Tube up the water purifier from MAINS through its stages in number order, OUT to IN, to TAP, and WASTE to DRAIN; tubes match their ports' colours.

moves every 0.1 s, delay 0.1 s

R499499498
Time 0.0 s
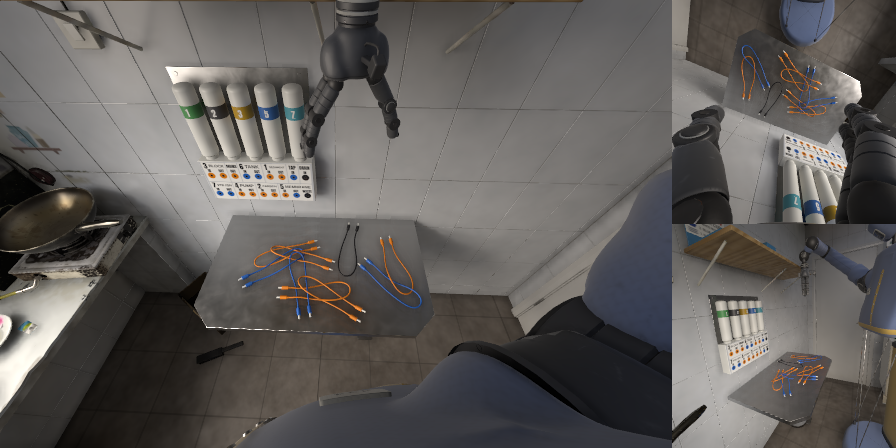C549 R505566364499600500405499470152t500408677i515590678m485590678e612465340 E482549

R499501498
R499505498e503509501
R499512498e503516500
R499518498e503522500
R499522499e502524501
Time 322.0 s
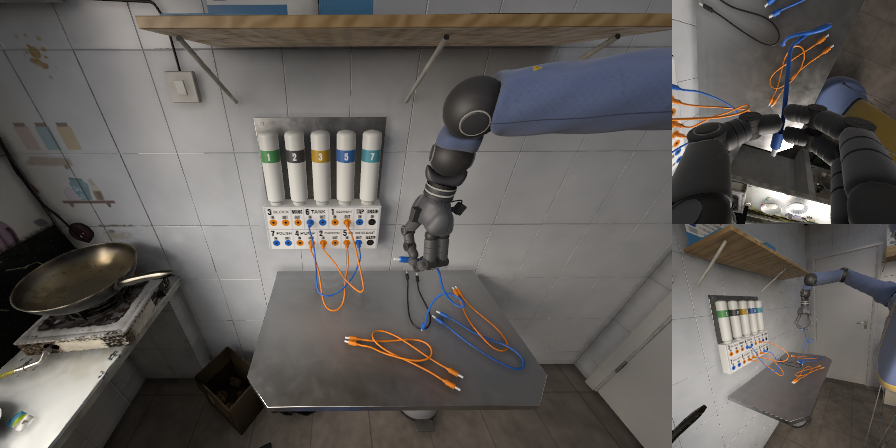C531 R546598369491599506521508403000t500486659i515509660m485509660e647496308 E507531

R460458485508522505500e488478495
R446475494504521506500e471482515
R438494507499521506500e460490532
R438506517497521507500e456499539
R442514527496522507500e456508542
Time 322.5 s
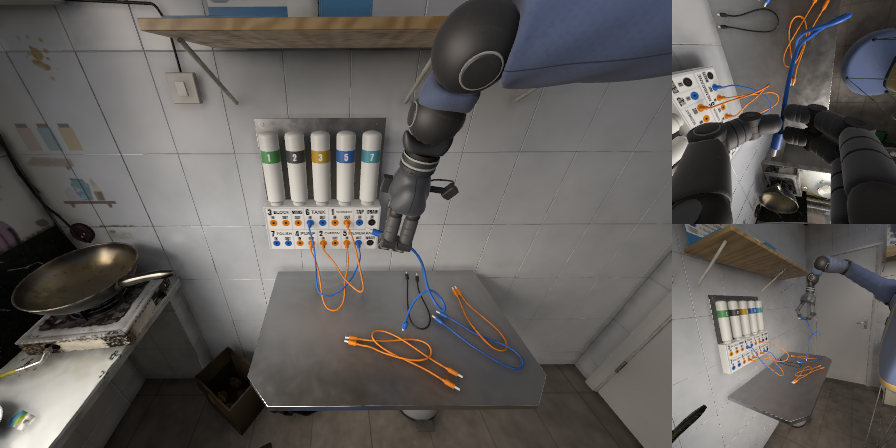C531 R524580365488597522480520404000t500486659i515509660m485509660e635484311 E507531

R448518533495522507500e458514541
R452521538494522507500
R453521540494521506500
R453522541495522506500
R452523541495522505500e455525534
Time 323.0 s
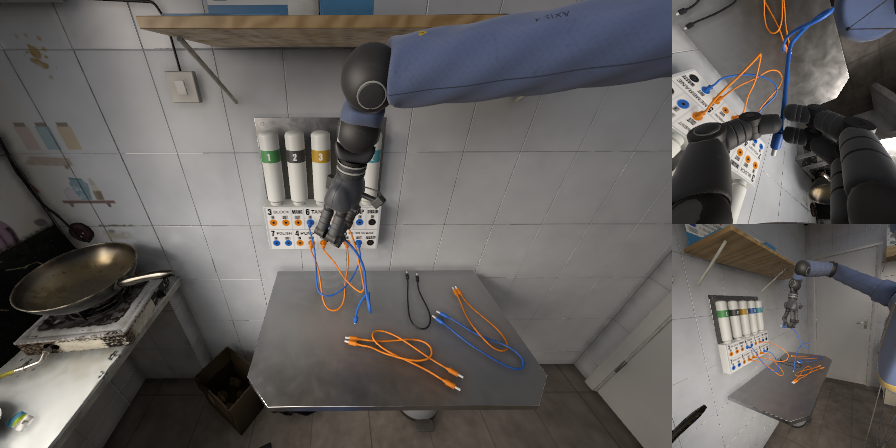C531 R496590382486598517442505419000t500486659i515509660m485509660e610490332 E507531

R452523541495522505500e453524531
R452522541495522504500
R454523541496523504500
R455525541496523503500
R458530538496521503500
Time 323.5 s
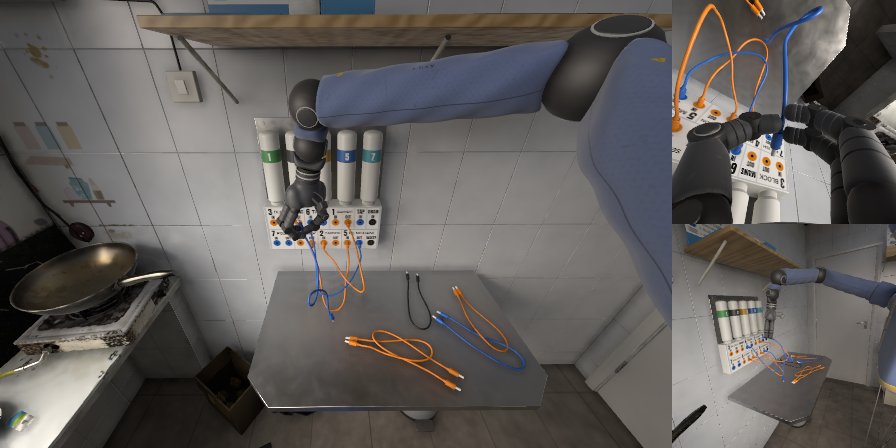C531 R471603404484598512414492449000t500486659i515509660m485509660e583503348 E507531

R462537535497519502500e452534519
R473548527499515501500e465537516
R483556521500512501500e477541514
R491557520501508501500e483543513
R495550524501504501500e485538510
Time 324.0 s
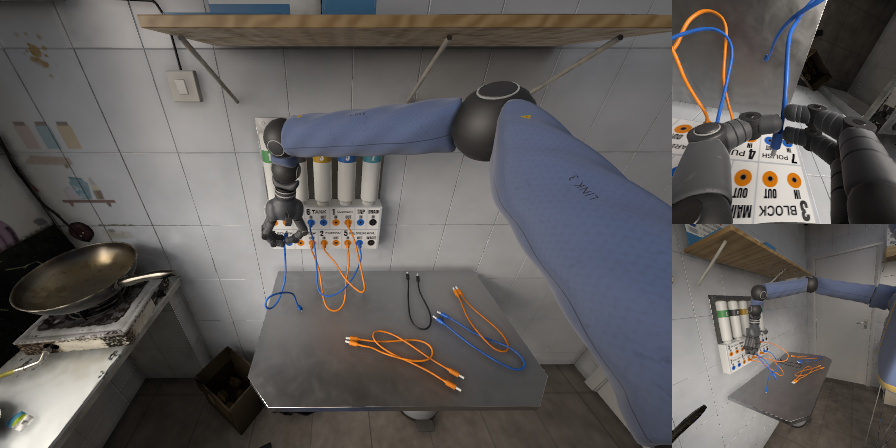C531 R454626420485598510403487479000t500486659i515509660m485509660e561521358 E507531

R496535524e485526506
R497523521
R497512516502500500500
R498507510
R499503505
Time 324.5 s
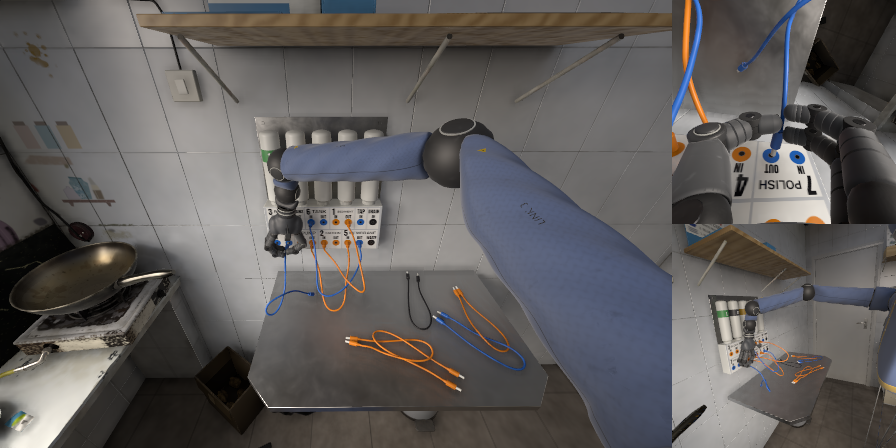C531 R452643431485598511402487483000t500486659i515509660m485509660e553533361 E507531

hold
hold
hold
hold
hold
